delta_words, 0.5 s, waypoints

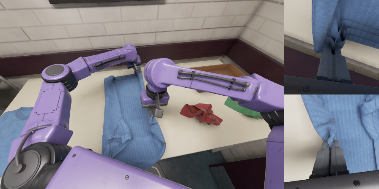R 40 398 215, -5 100 -8, -98 -6 -17, 6. L -47 471 626, 11 86 50, -96 22 -17, 4. Base. Head 17 52. Camera 555, 0 78 62, 100 0 0

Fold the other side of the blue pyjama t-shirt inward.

R left 54 down 41 near 12 tipright 6 close 2 L left 26 down 14 near 6 tipaway 1 tipright 7 open 1 B500500500
